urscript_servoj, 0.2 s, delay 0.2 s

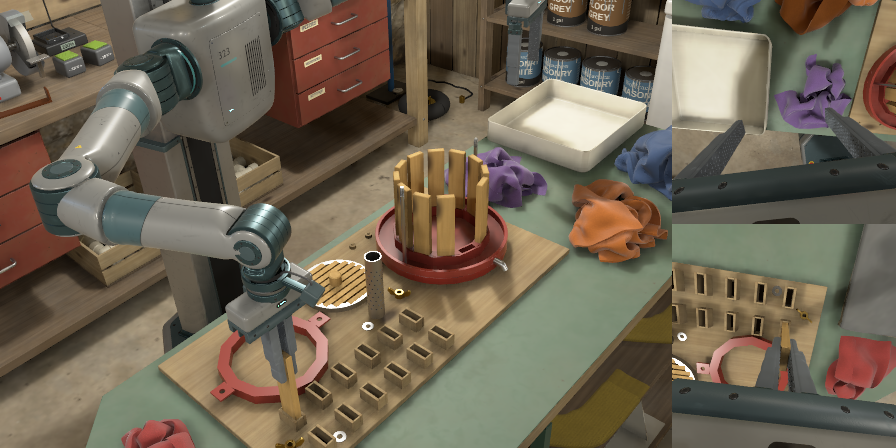R joints 96 67 -95 77 -88 91 25, 611 -590 135, 0 0 -100, -25 -97 0, 11. L joints 108 45 -97 83 102 -97 38, 666 339 257, 0 0 -100, 0 -100 0, 128. Torso joints 655. Base. Camera 1143 -1193 967, -46 68 -58, 86 51 -9
servoj([1.6759, 1.1640, -1.6554, 1.3503, -1.5325, 1.5847, 0.4368]) # right
rq_move(233) # right
servoj([1.8924, 0.7882, -1.6981, 1.4552, 1.7829, -1.6962, 0.6665]) # left
rq_move(0) # left
set_torso([0.655])
set_base([0.000, 0.000, 0.0000])

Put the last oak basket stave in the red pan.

servoj([1.7244, 1.1587, -1.6361, 1.3423, -1.5271, 1.6519, 0.4352]) # right
rq_move(255) # right
servoj([1.8925, 0.7890, -1.6980, 1.4561, 1.7828, -1.6960, 0.6666]) # left
set_base([0.000, 0.000, -0.0001])
